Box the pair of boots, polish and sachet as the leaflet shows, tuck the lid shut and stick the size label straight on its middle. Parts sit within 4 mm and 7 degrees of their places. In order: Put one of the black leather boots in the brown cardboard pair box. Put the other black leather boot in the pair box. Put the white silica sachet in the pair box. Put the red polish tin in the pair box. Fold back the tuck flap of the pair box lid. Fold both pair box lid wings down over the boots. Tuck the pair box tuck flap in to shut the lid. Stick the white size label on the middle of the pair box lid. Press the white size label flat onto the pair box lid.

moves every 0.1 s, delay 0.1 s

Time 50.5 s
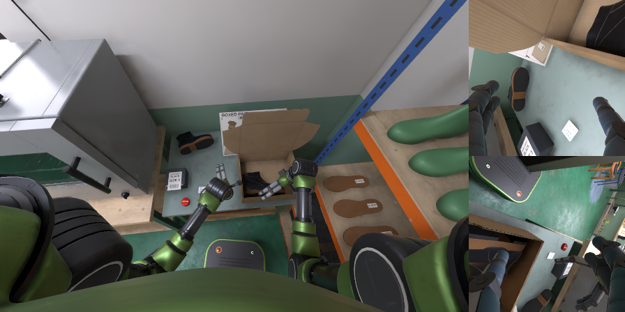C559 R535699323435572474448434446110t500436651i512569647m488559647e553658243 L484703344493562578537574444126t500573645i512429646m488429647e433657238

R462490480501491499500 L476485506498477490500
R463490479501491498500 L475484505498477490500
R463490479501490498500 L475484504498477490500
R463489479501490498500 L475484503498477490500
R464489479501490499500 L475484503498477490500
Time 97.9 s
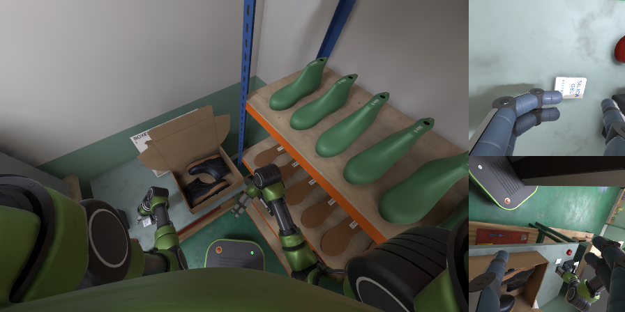C559 R504691305449576460463438430110t500436651i512569647m488559647e556658237 L385745304486599493414484452057t500583641i512509631m488509631e446658247

L501507499500500499500
L502514498
L502519498
L502519498499501500500
L501516498
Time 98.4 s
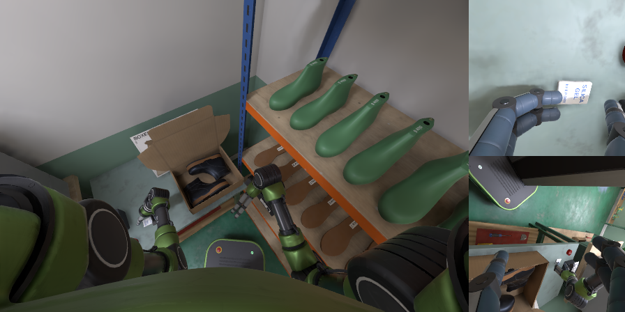C559 R504691305449576460463438430110t500436651i512569647m488559647e556658237 L385749304487599493413485452059t500586640i512509631m488510631e445658248

L501513499
L500510499
L501509499
L501506499
hold
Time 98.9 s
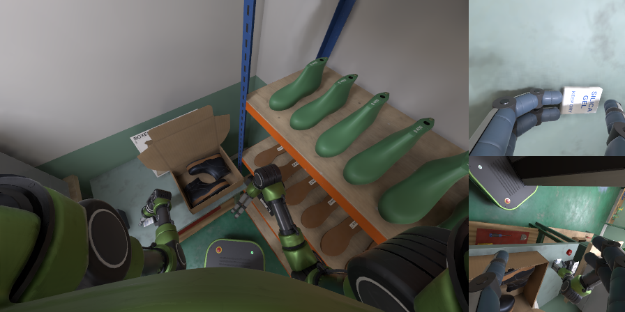C559 R504691305449576460463438430110t500436651i512569647m488559647e556658237 L385755304486599492413484453059t500586640i512509631m488510631e444658251

L500501499
hold
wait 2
Lt500488505
hold
Lt500488504
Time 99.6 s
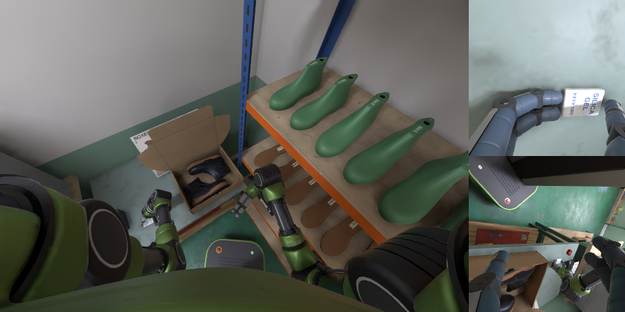C559 R504691305449576460463438430110t500436651i512569647m488559647e556658237 L385755304486599492413484453057t500584641i512509631m488510631e443658251

Lt500489503
Lt500487503i500502500
Lt500485503i500503499
Lt500482504i500505498m500503498
Lt500477504i500507496m500504497
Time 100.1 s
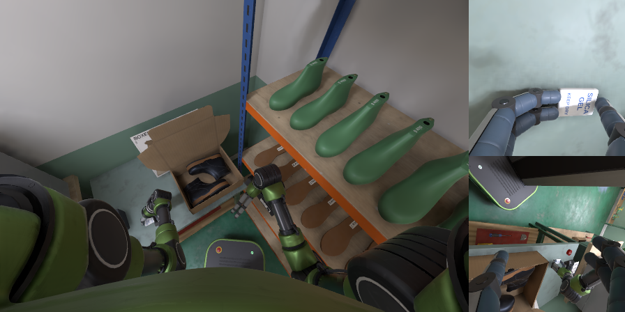C558 R504691305449576460463438430110t500436651i512569647m488559647e556658237 L385755304486599492413484453049t500573644i512508633m488508632e443658251

Lt500473505i500509494m500506496
hold
hold
L501492499t500485502i500503497m500503498
L501484500t500485501i500506494m500506496
L502477502501501499500i500509492m500508494
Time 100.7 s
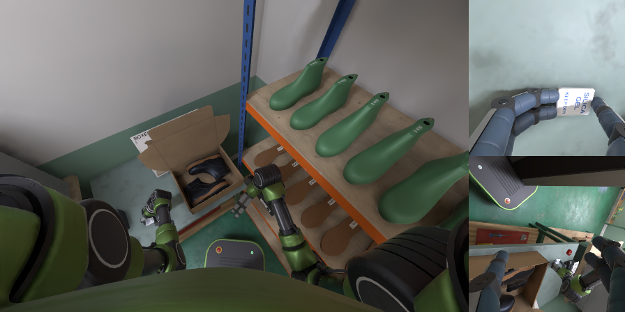C559 R504691305449576460463438430110t500436651i512569647m488559647e556658237 L385754304486599492413484453045t500568645i512505634m488506634e444658251

L504475504500504498500t500486502i500513489m500513491
L509475511500510496500t500485502i500514488m500514489
L513475517499516494500i500514488m500514488
L517476522499520492500
L518476525499522492500
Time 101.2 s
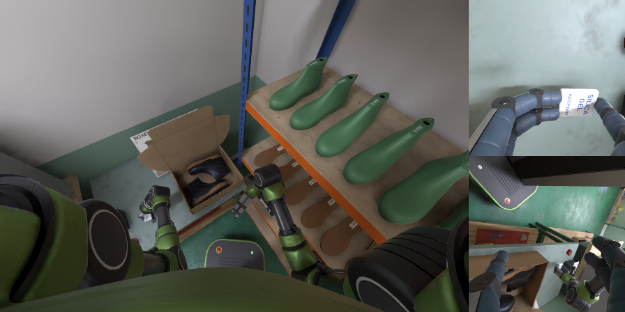C558 R504691305449576460463438430110t500436651i512569647m488559647e556658237 L388744308490599493408488464045t500572642i512509630m488510631e446658247

L519476525499523491500
L520476525499523492500
L520476524500523492500
L520476524500523492500
L520476524500523492500
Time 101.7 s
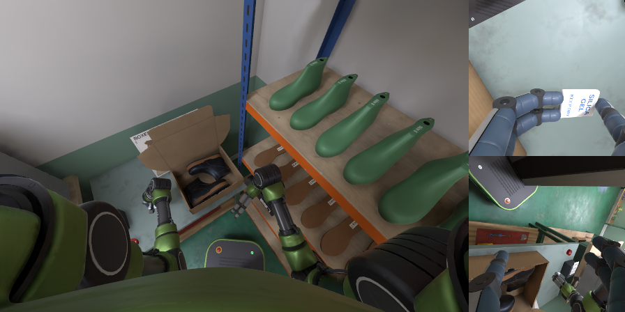C559 R504691305449576460463438430110t500436651i512569647m488559647e556658237 L396735318499600493400499495045t500573642i512510629m488510630e446658246

L520475524500523492500
L520476524500523492500
L520476523500524492500
L520477522500524493500
L521477522501523493500
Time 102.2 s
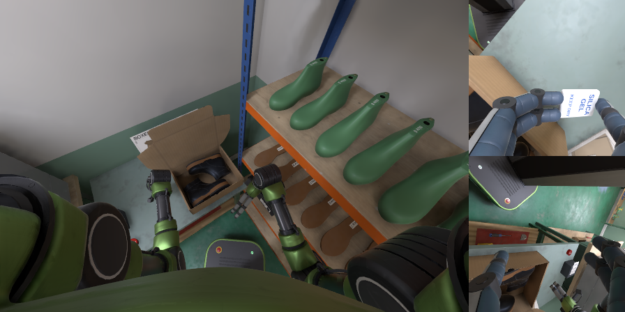C559 R504691305449576460463438430110t500436651i512569647m488559647e556658237 L405725328508599491404510527045t500573642i512510629m488510630e445658247

L521478521501523493500
L521480522501523493500
L521482522501523493500
L521484522501523493500
L522488522500523492500
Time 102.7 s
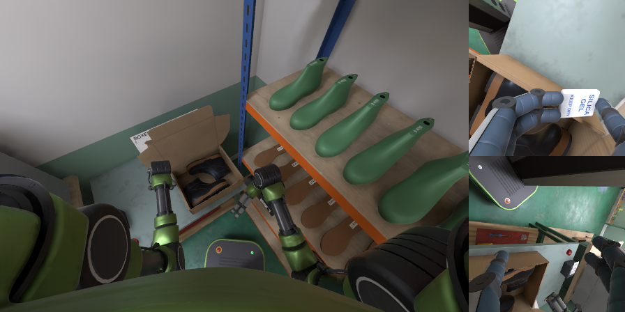C559 R504691305449576460463438430110t500436651i512569647m488559647e556658237 L413717338514598489419518557045t500573642i512510629m488510630e443658250

L521491522500523492500
L520496522500523492500
L518502520500522493500
L512514517500516495500
L507527512500509497500
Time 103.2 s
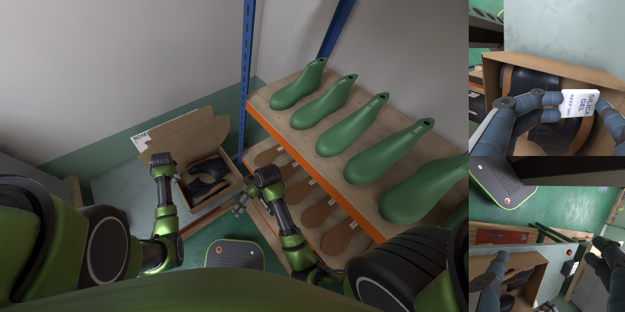C559 R504691305449576460463438430110t500436651i512569647m488559647e556658237 L421716346519597483444525579045t500573642i512510629m488510630e441658257

L502539508
L499543505
L499532503
L499518500
L500506499501500500500
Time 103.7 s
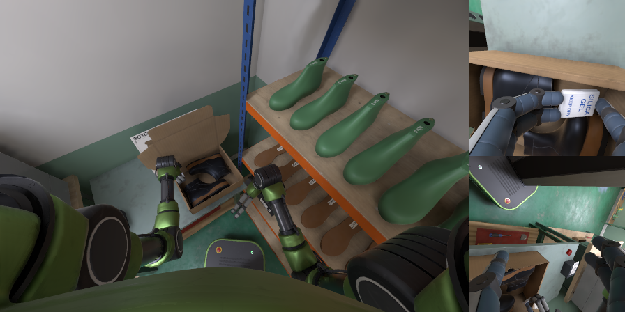C559 R504691305449576460463438430110t500436651i512569647m488559647e556658237 L422730350520596481448527581045t500573642i512510629m488510630e440658263

L500501499
hold
hold
L500508500
L500516500
L499523501
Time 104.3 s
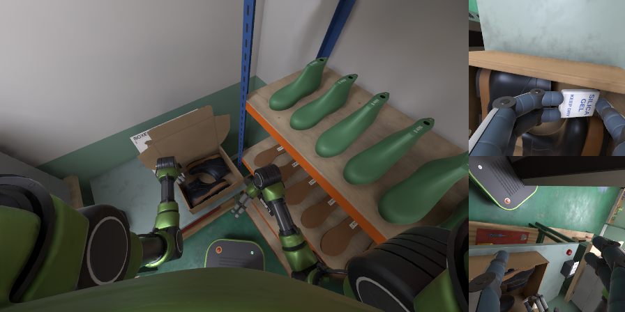C559 R504691305449576460463438430110t500436651i512569647m488559647e556658237 L422731350520596482448526582045t500573642i512510629m488510630e440658263

L499525501
L499524501
L500522500
L500518499
L500514499
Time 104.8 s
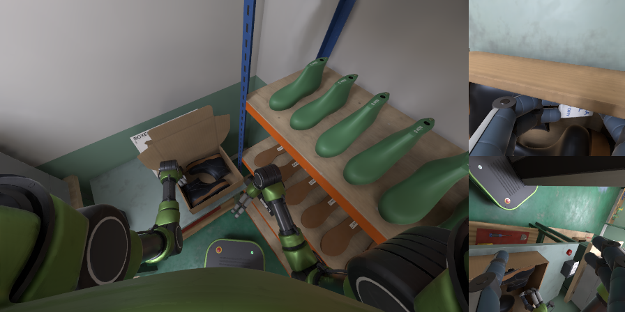C559 R504691305449576460463438430110t500436651i512569647m488559647e556658237 L421741350520596482448526582045t500573642i512510629m488510630e439657266

L500511499
L500510499
L501507499
hold
hold
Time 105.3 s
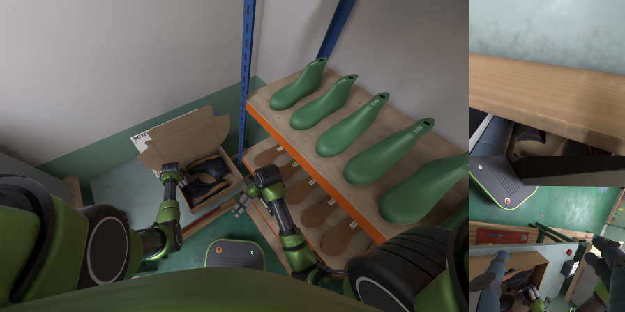C559 R504691305449576460463438430110t500436651i512569647m488559647e556658237 L421746351520596482448526582045t500573642i512510629m488511630e439657268

Li500499504m500498503
Li500498505m500497504
Li500498505m500497505
Lt500506501i500502501m500501501
Lt500509499i500507495m500506496
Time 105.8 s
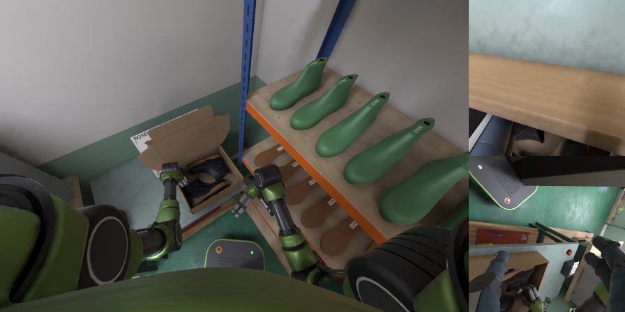C559 R504691305449576460463438430110t500436651i512569647m488559647e556658237 L421746351520596482448526582045t500568643i512505636m488505635e439657268

Lt500511498i500510491m500510491
Lt500513495m500510490
Lt500513495i500504494m500508491
Lt500511495i500500497m500501498
Lt500505498i500497501m500495504
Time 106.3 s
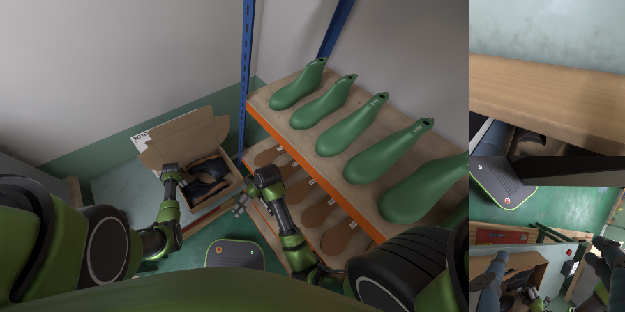C559 R504691305449576460463438430110t500436651i512569647m488559647e556658237 L421746351520596482448526582052t500584639i512514628m488516626e439657268

L500499499t500499502i500496504m500494506
Lt500496504m500495505
Lt500495503m500497503
Li500499501m500495504
Lt500498501m500493505
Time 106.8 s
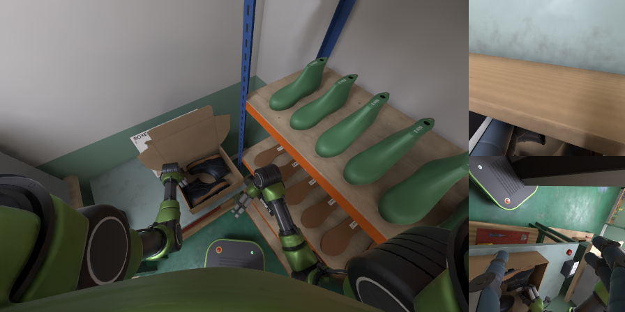C559 R504691305449576460463438430110t500436651i512569647m488559647e556658237 L421746351520596482448526582058t500586640i512511631m488512630e439657268

Lm500492505
Lm500492505
hold
L501497498m500495503
L502494498m500498501
L502491497m500501499
